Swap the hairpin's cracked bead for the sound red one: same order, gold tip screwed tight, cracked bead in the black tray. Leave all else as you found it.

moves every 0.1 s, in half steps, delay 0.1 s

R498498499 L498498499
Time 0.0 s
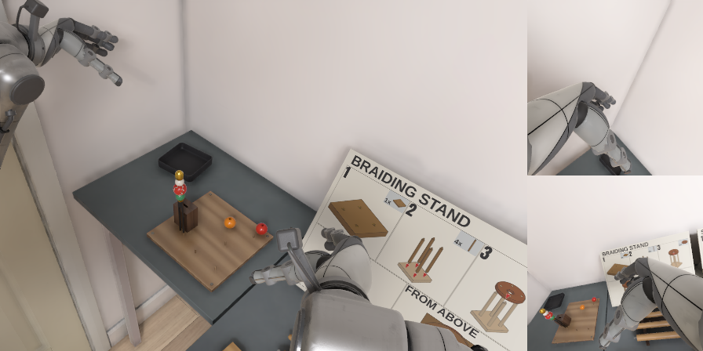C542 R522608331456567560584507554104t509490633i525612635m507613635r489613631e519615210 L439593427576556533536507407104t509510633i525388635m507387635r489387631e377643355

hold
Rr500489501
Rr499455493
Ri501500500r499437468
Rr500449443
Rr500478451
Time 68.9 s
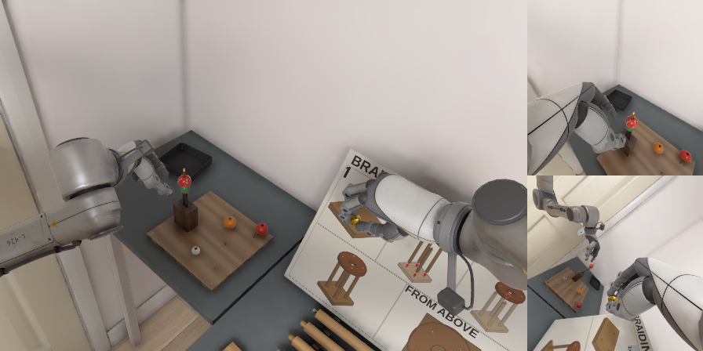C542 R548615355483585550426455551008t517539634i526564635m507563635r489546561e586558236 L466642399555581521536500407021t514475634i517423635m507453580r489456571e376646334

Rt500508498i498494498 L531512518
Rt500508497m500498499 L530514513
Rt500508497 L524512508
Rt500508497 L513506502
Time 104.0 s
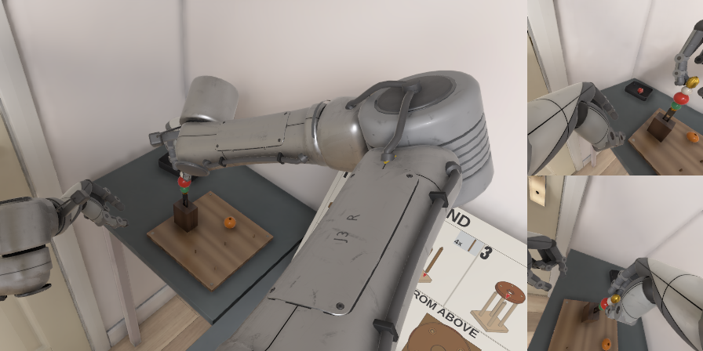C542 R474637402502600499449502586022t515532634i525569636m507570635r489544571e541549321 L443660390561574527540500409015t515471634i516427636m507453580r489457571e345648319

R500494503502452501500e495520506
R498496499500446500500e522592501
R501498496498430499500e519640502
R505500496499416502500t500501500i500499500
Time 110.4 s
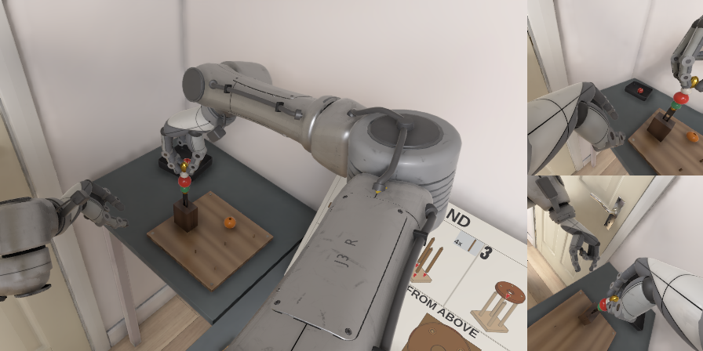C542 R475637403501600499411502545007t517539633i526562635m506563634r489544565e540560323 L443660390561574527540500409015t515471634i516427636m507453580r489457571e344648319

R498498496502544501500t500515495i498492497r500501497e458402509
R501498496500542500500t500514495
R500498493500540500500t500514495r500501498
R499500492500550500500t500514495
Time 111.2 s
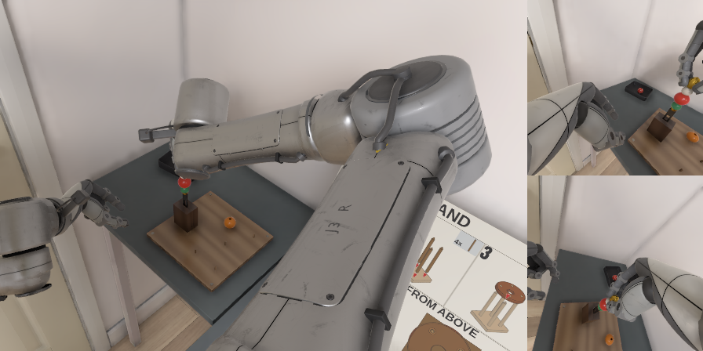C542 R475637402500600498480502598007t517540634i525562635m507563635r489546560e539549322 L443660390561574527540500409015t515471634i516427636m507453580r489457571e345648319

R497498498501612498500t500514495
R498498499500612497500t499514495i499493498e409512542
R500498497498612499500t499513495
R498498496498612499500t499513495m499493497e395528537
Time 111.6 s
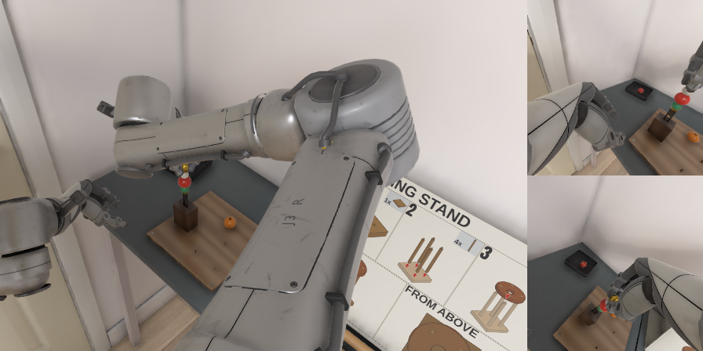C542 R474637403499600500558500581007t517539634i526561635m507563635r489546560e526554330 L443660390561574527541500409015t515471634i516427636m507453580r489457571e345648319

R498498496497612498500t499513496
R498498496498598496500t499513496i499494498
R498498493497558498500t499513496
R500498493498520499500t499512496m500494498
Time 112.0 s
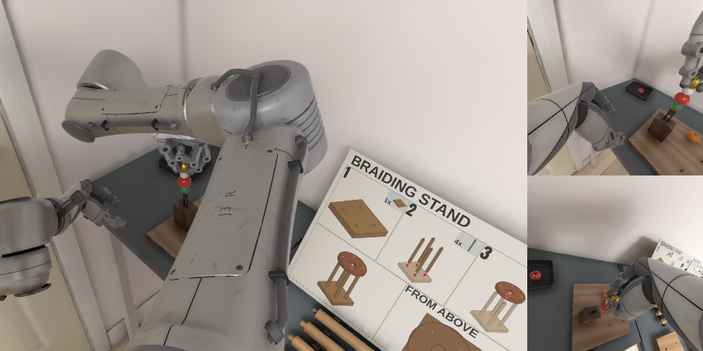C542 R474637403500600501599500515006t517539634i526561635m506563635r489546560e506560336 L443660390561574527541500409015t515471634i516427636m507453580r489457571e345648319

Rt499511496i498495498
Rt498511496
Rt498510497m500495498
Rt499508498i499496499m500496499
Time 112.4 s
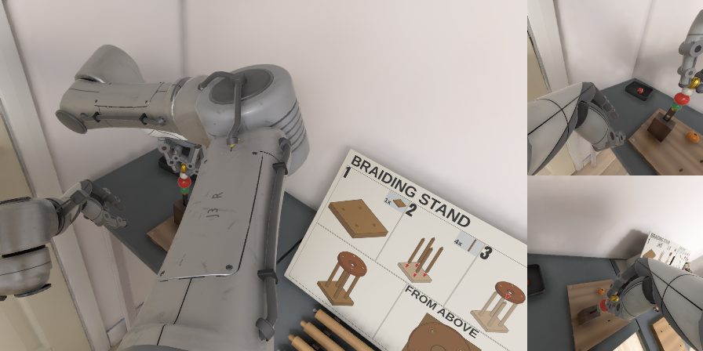C542 R474637403500600500600500507007t517539634i526561635m506563635r489546560e504561336 L443660390561574527540500409015t515471634i516427636m507453580r489457571e345648319

R499498494500502500500t499503499i500498499m500498499
R501498496500504500500t500499500i501500500m500500499
R501498496500500500500i500501500m500500499
R501498496500492500500t500499500m500501500
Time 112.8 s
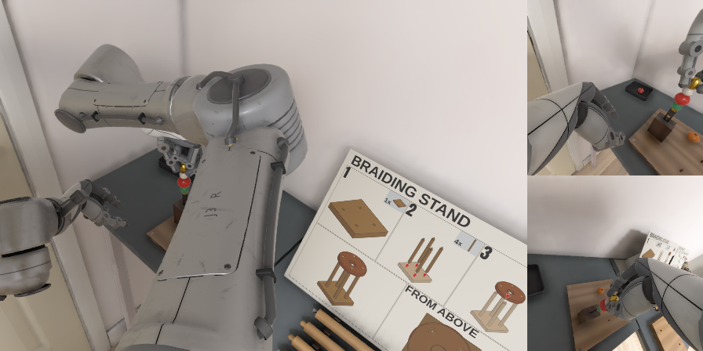C542 R474637403501600500600500505009t516538634i526562635m506564635r489546560e503562336 L443660390561574527540500409015t515471634i516427636m507453580r489457571e345648319

R501498496499456502500i499501500m500501500e535482494
R502498497499416502500t500497500i500502500m500502500
R504498495502396501500t499495500i500506499m500505500r500499503e590468477
R504498495502390501500i500506499r500499506
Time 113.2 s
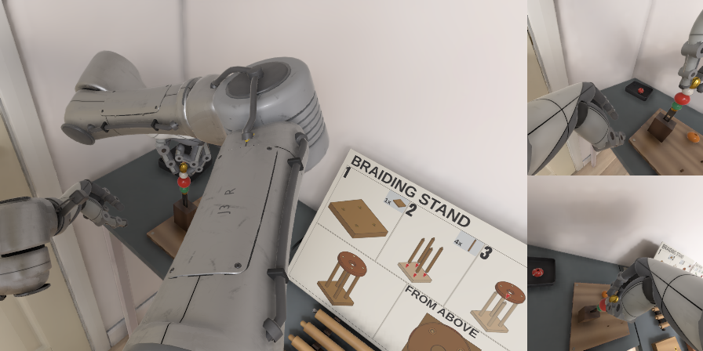C542 R474637403500600499593500537012t516536634i526564636m506565635r489546560e511558335 L443660390561574527540500409015t515471634i516427636m507453580r489457571e345648319

R501496496499388502500i500504500r500499506e594478465
R501498496499390502500m501501500r500499506
R502498497500390503500r500499505e583488459
R505498496500390503500r500499504
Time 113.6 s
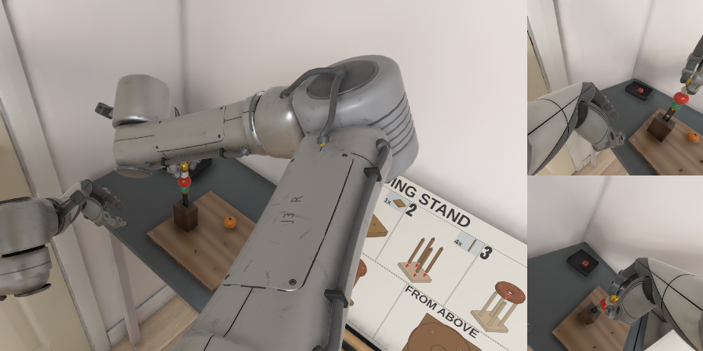C542 R474637403501600499537501593021t516532634i526570635m506570635r489545567e530553328 L443660390561574527540500409015t515471634i516427636m507453580r489457571e345648319

R505496496500388503500r500499502e547476470
R502498497499392504500
R501496498499418504500
R502494501502448504500e450434513
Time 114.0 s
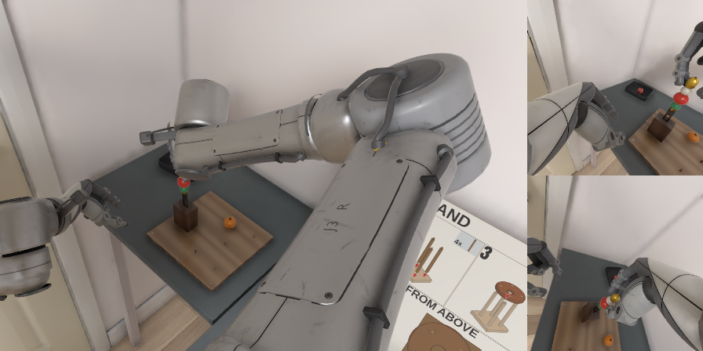C542 R474637402502600498458502591021t516532634i526570635m507570635r489543571e539546322 L443660390561574527540500409015t515471634i516427636m507453580r489457571e345647319

R503494502502466501500e448446513
R503494502502470501500
R500496497500468500500
R499498494500466500500
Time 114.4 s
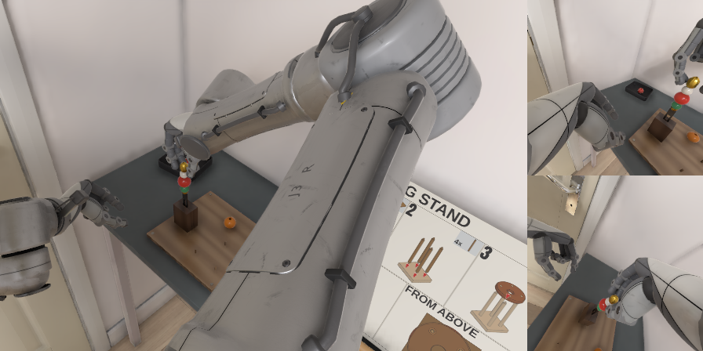C542 R475636403500600500431500573021t516532634i526570635m507570635r489543571e531536324 L443660390561574527541500409015t515471634i516427636m507453580r489457571e345648319

R504500495500458500500
R504498498500440500500
R501498498498422499500e483604520
R498498499498408499500t500503500i500496500m500497500
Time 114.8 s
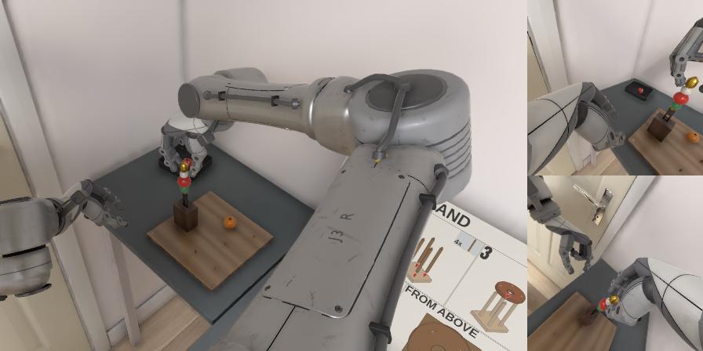C542 R475636403500600500411500546021t516532634i526570635m507570635r489543571e539555323 L443660390561574527540500409015t515471634i516427636m507453580r489457571e345648319

R498498499500398500500t501504500m500496500e400566547
R498500496499422502500i500495500m500496500
R496500495497462500500t501504500i500495500m500496500
R502500494500488497500m500496500
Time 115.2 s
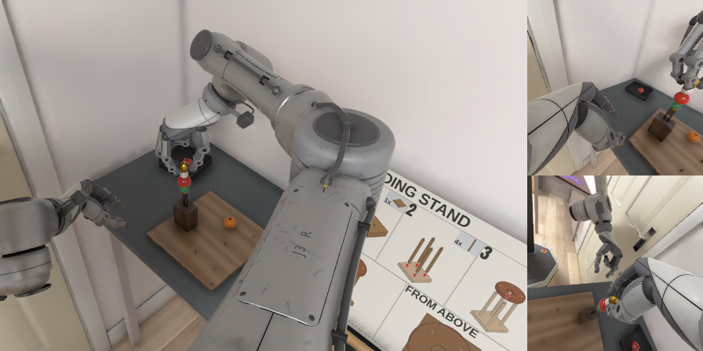C542 R474636403499600500402499483014t516535634i526566635m507566635r489543571e525569330 L443660390561574527541500409015t515471634i516427636m507453580r489457571e345648319

R504498495501496498500t500502499i499499499m500499499
R504498498501528498500t501508497i499498498m499497498r500500498
R501498498500574497500t501513495i499495498m499495497r500500497e580472467
R502496494501596498500t501513496m499494498r500500497e589442461
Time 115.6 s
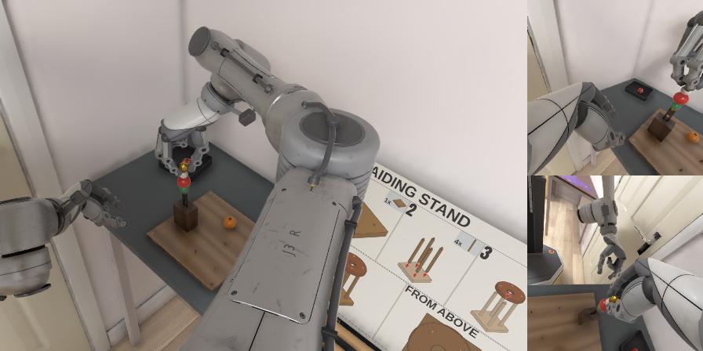C542 R474637403500600500401500485010t516538633i525563634m507564634r489543571e525569330 L443660390561574527540500409015t515471634i516427636m507453580r489457571e345648319

R502496491502596501500t500513496i499494498m500494498r500500497
R499496494502584501500t500512496r500500497
R498498496502558501500t500512496i498493498m500493497r500500497e498424493
R498498496502538501500t500513496r500501497
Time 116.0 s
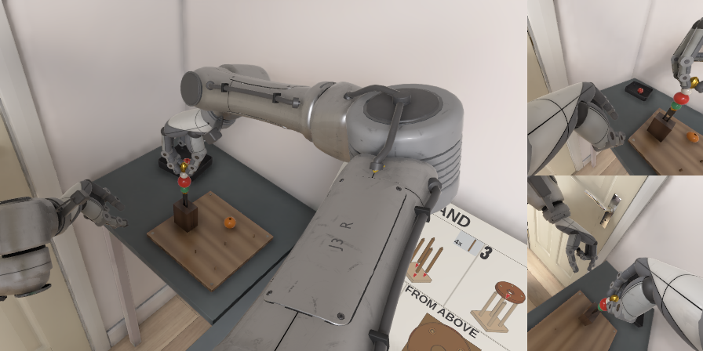C542 R475637403501600499413502549007t517539633i526562634m507564634r489543566e539553323 L443660390561574527541500409015t515471634i516427636m507453580r489457571e344648319

R498498496502530501500t500513496r500501497
R500498497502528501500t500512496m500494498r500501497e454434508
R501496496502528501500t500510497i499495498m500495498e440428510
R500496493500528500500t499508498i499496499m500496499r500501498e479470502
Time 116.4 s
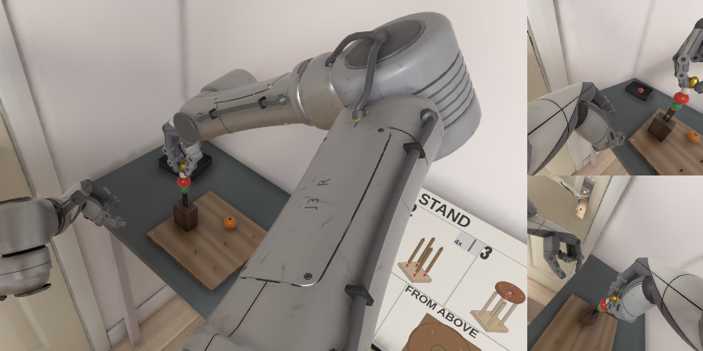C542 R474637403500600499428500570007t517539633i525562635m507563634r489545562e532538324 L443660390561574527540500409015t515471634i516427636m507453580r489457571e345648319

R497498490500526500500t499508497m500496498
R500504493500540500500t499510497m500495498r500502499
R504502495500570500500t499512496i499494498m500494497
R502500497500596500500t499513495i499493497m500493497
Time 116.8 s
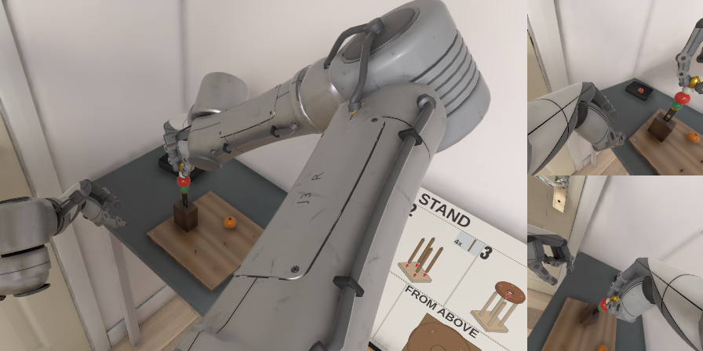C542 R474637403501600499446501584007t517539633i525562635m507564635r489546560e536541322 L443660390561574527540500409015t515471634i516427636m507453580r489457571e345648319

R498498499503606500500t499513495
R496498499503610500500t499512495e452534531
R497496498501612498500t499512496
R498496499500612497500t499513496i499494498e410518543
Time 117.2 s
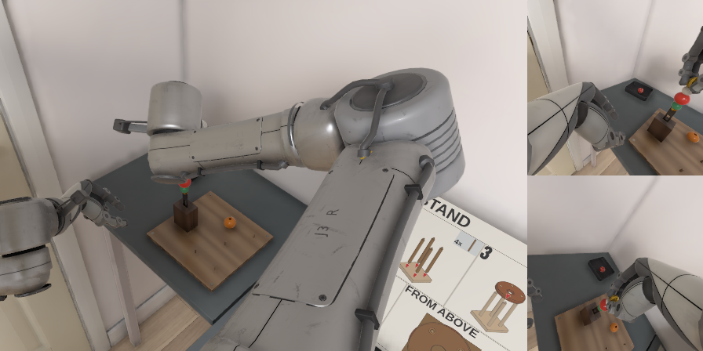C542 R474637403499600500518501598007t517539633i525562635m507563634r489547560e535553325 L443660390561574527541500409015t515471634i516427636m507453580r489457571e345648319

R500498497500610497500t499513496
R498500496500610497500t499513496e395522537
R498500496497612498500t499513496e386520532
R498498496497598498500t499508497i499496499m499496498
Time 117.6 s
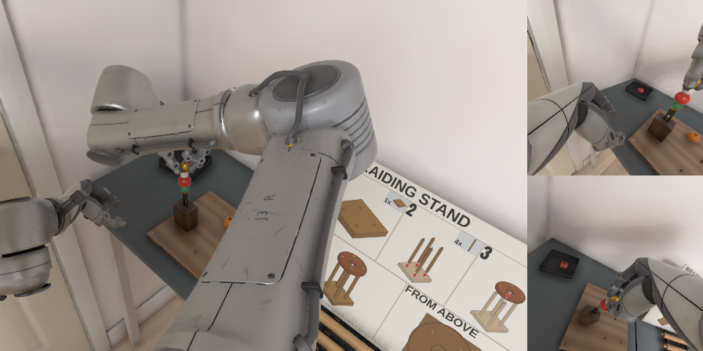C542 R474637403499600501584500554007t517539633i526562635m507563634r489547560e517557333 L443660390561574527541500409015t515471634i516427636m507453580r489457571e345648319

R499496494498560499500t500502500i500499500m500499500
R502498491498524499500t500499500i500501500m500501500
R503498492498508499500
R502498494498492499500t500500499i500501500m500501500e498494499
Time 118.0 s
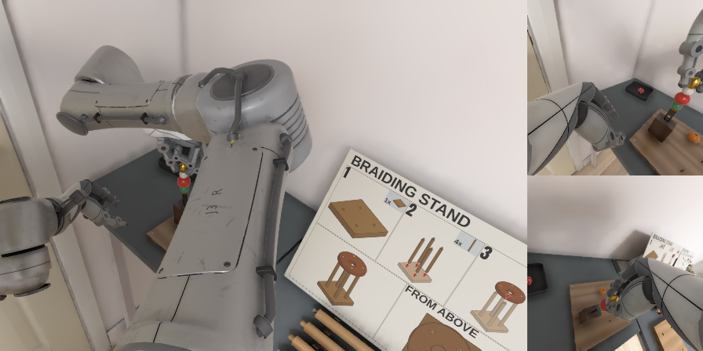C542 R474637403500600500600500509009t516538634i526562635m507564635r489547560e505560336 L443660390561574527541500409015t515471634i516427636m507453580r489457571e345648319

R500498497500448500500t500499500i500501500e535476494
R500498497500408500500t499497500i500504500m500504500
R503498492499392502500
R505498494499390502500i500504500r500499502e596478469
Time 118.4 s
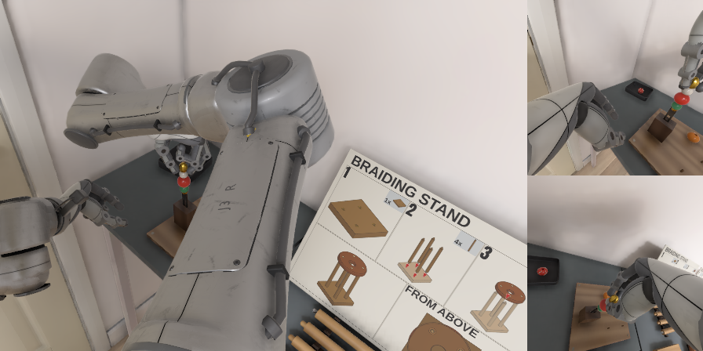C542 R473637403501600500591499542013t516536634i526565635m507566635r489547560e512556334 L443660390561574527540500409015t515471634i516427636m507453580r489457571e345648319

R504498495500390503500t500498500r500498505e595482463
R501498496500388503500t500498500r500499506
R502500494500388503500r500499506e579494461
R504498495500388503500t500498500i500501500m500501500r500499505
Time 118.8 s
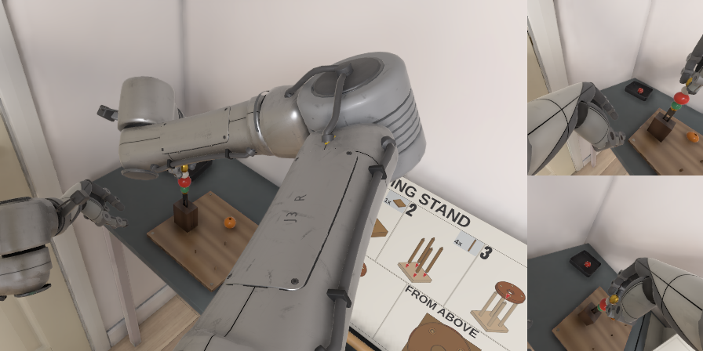C542 R474637403501600499532500595019t516533634i526569635m507569635r489545565e531552327 L443660390561574527540500409015t515471634i516427636m507453580r489457571e345648319

R504498495499388502500r500498504
R504498495499398502500t500499501e492442494
R501496498501428506500
R500492503502454504500r500500501e452440511
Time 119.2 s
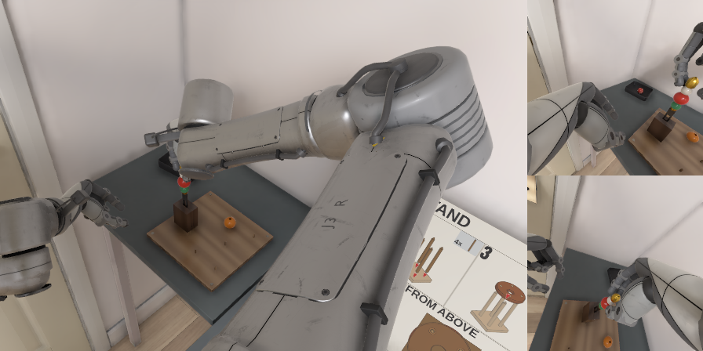C542 R474638402502600498454502589022t515532634i526569635m507570635r489543571e538544322 L443660390561574527541500409015t515471634i516427636m507453580r489457571e345648319

R502494504502466501500e482490507
R502494501502468501500e517538500
R500500493500468500500
R502498494500466500500e532578497
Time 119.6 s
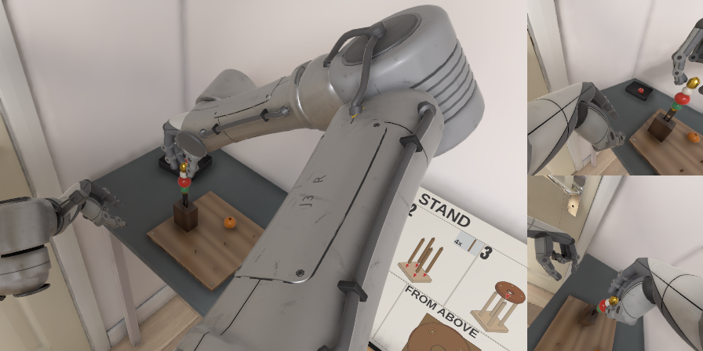C542 R474637403500600500430500571022t515532635i526570635m507570635r489543571e535541323 L443660390561574527540500409015t515471634i516427636m507453580r489457571e345648319

R500498497498452499500e528614499
R501498498498430499500e508640503
R504500498500414500500t501503500i499499501m500499501
R504502498500402500500t501506500i499496501m500496501
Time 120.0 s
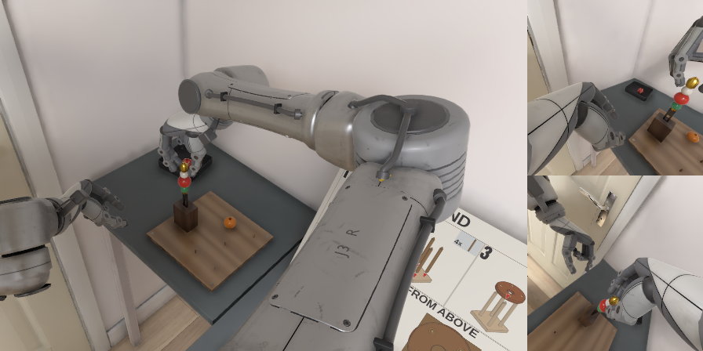C542 R474636403501600500409501541022t515532635i526570635m507570635r489543571e540562323 L443660390561574527541500409015t515471634i516427636m507453580r489457571e345647319

R498498499500404500500i500495500m500495500
R495498496500438500500t501504500i500494500m500494500
R496498495498474499500t500504499i500497499m500498499
R504498495500490497500t501509497i499495498m500496498r500500498
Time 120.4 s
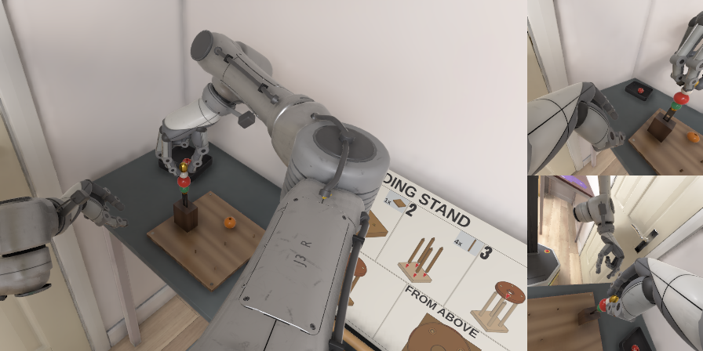C542 R474637403499600500402499481011t516537635i526565636m507565636r489543571e525573330 L443660390561574527541500409015t515471634i516427636m507453580r489457571e345647319

R505498496500506497500t501515495i499494498m499494497r500500497
R501498498500548497500t501513495i499494498r500500497e551488478
R500496497501588498500t500509497i499496499m500495498r500500497
R502496494503596500500t500510497i499495498m500495498r500500497e588456459
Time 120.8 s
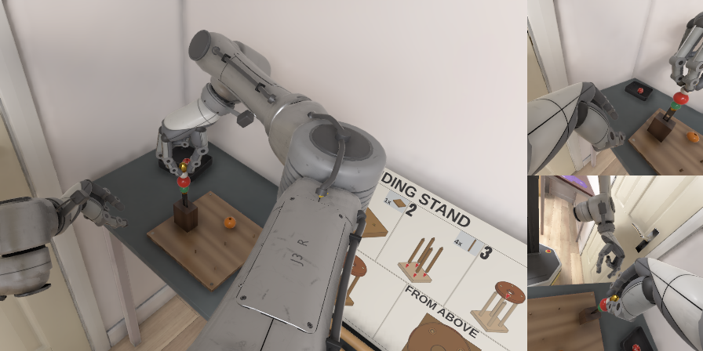C542 R474637403501600499400501491007t517540634i526562635m506564635r489543569e528571329 L443660390561574527540500409015t515471634i516427636m507453580r489457571e345647319

R500496493502590501500t500512496i499494498m500494497r500500497e557428470 Le503506502
R499498494503578502500t501515495i499493498m500493497r500500497e525406484
R498498496503562502500t501515495r500501497e491400498
R498496496502552501500t501515495r500501497e465398506
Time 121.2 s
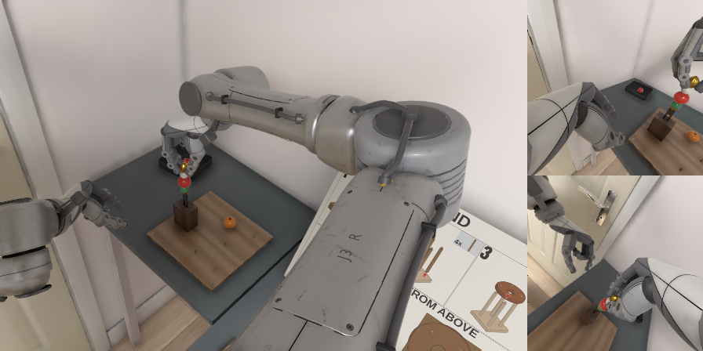C542 R475637403501600499416501554007t517539634i526562635m507564635r489543565e541557322 L443660390561574527541500409015t515471634i516427636m507453580r489457571e345648319

R501496496500546500500t501515495
R500498493500544500500t500514495r500501498
R499502492500558500500t500513495
R499500494502582501500t500512496r500501499e528566496
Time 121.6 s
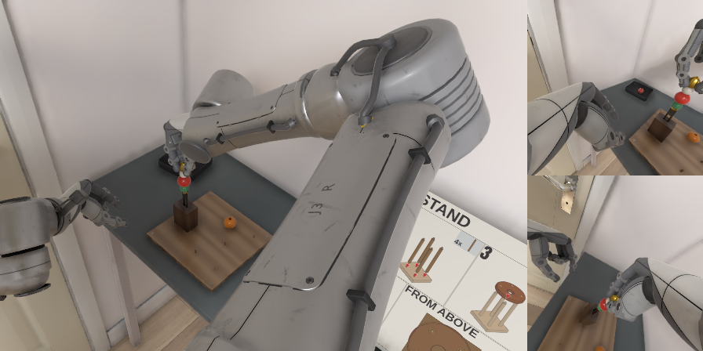C542 R474637403501600499440501580007t517540634i526562635m507564635r489545562e537542322 L443660390561574527540500409015t515471634i516427636m507453580r489457571e345648319

R500498497502600501500t500512496i498494498m500494498r500502499
R498498499503608500500t500512496e466540525
R497498498501612498500t500512496
R497498498501612498500t500512496e419514542
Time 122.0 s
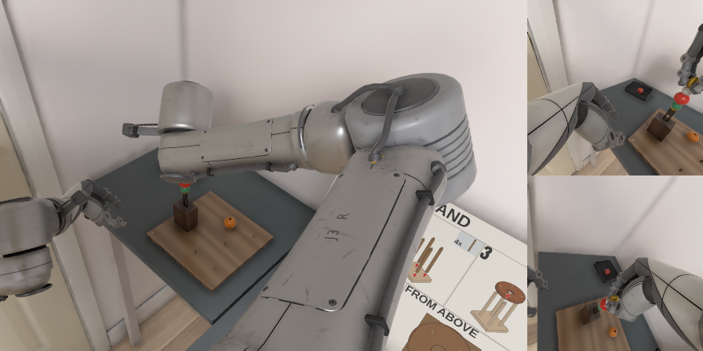C542 R474637403499600499504501600007t517540634i525562635m507564635r489547560e538553324 L443660390561574527540500409015t515471634i516427636m507453580r489457571e345648319

R500498497500612497500t500511496
R500498497500612497500t500511497i499494498
R498498496497612498500t500511497e394528535
R498498496497612498500t500511497i499495498
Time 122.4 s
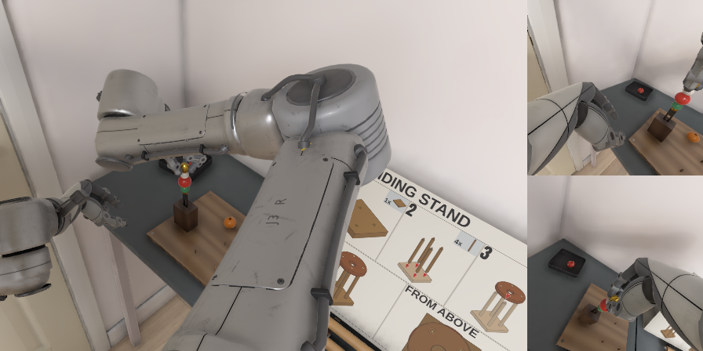C542 R474637403499600501577500564007t517539634i525562635m507564635r489547560e521558332 L443660390561574527541500409015t515471634i516427636m507453580r489457571e345648319

R499498494497592498500t500511496m499495498
R499500492498548499500t499509497i499496498m499496498
Rt499509497
Rt499508497
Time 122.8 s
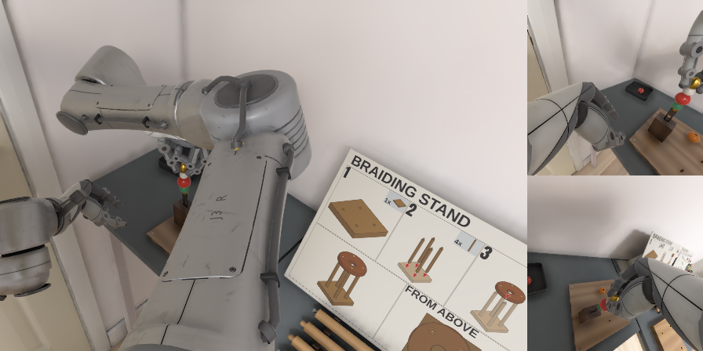C542 R474637403500600500600500508007t517539634i525562635m506564635r489547560e505563336 L443660390561574527541500409015t515471634i516427636m507453580r489457571e345648319

R501498496498500499500t499508497
Rt499512496i499494498m500495498
Rt500514496i499493498m500494498
Rt500508498i499496499m500496499
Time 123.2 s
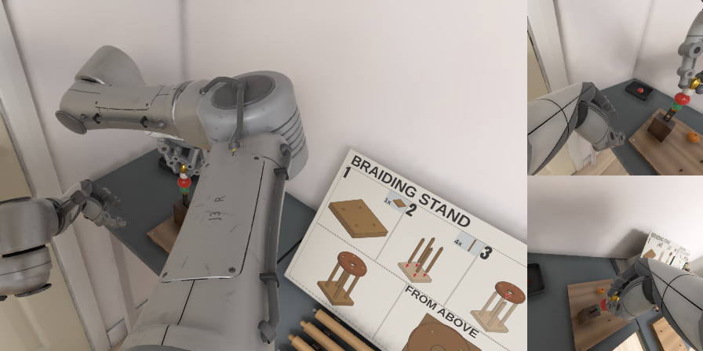C542 R474637403500600500600500507007t517539634i525562635m506564635r489547560e504563336 L443660390561574527540500409015t515471634i516427636m507453580r489457571e345648319

R501498496500502500500t499500500i500499500m500499500
Rt500499500i499500500m500500499
R501498496t500499500i500501500m500501500
R501498496502478501500t500499500
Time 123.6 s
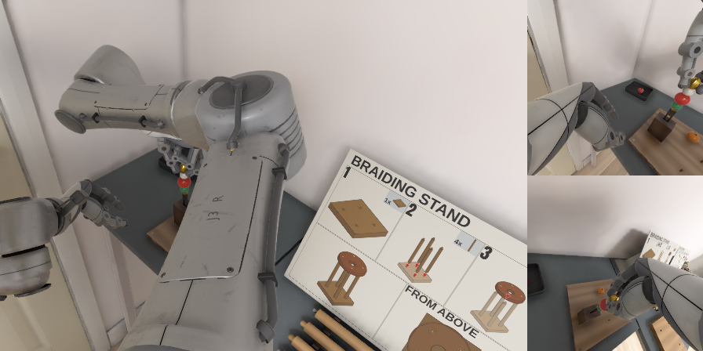C542 R474637403500600499600500506009t517538634i526563635m506565635r489547560e504563336 L443660390561574527540500409015t515471634i516427636m507453580r489457571e345648319

R502498497502434501500t500498500i500501500m500501500e556478489
R504498495500402500500t499496499i500504499m500504499
R505496494499392502500e592468474
R502496494499390502500t499497500i500503500r500499503e594476468
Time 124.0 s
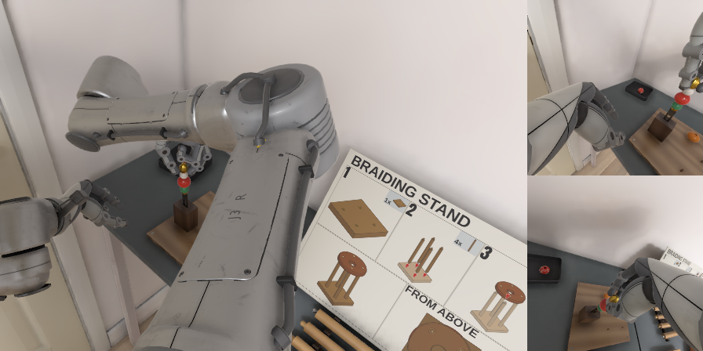C542 R474637403501600500589499546014t516536634i526565635m506567635r489547560e514559334 L443660390561574527540500409015t515471634i516427636m507453580r489457571e345648319

R501498496500390503500t500498501i500502501m500501501r500497506e589482464
R502498497500388503500t500498501r500497507
R504496498500388503500r500498507e577492460
R505498496500390503500t500499500
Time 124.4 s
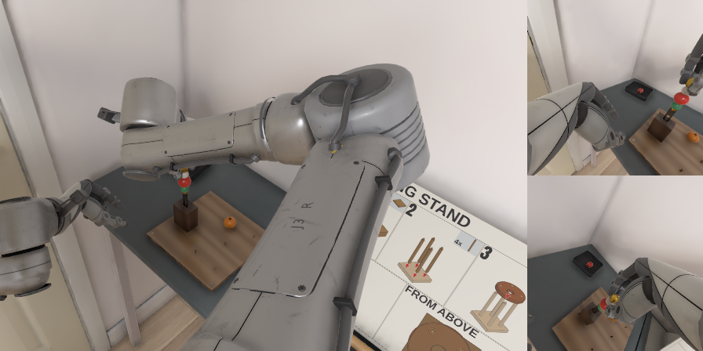C542 R474637403501600499527501596020t516533634i526569635m506570635r489544566e533554326 L443660390561574527540500409015t515471634i516427636m507453580r489457571e345648319

R504500495500390503500r500500503e530462477
R502498497500402503500
R502494501500430503500r500500501
R502492504500452503500e453442513
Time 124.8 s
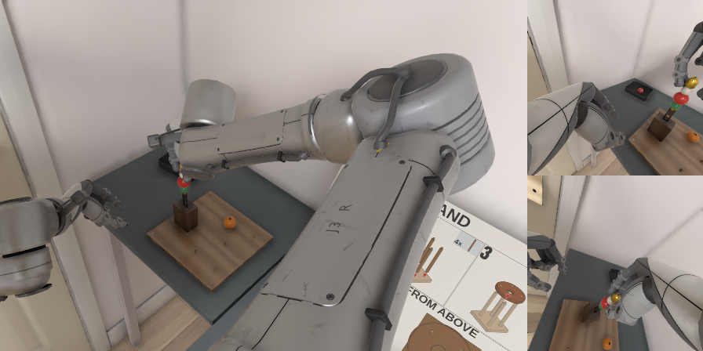C542 R474638402501600499451502587021t515532634i526569635m506570636r489543571e539546322 L443660390561574527541500409015t515471634i516427636m507453580r489457571e345648319

R502494504502462501500e478488509
R500496500502462501500i500501500
R500500493500458500500e540594497
R504498495498442499500e536632495
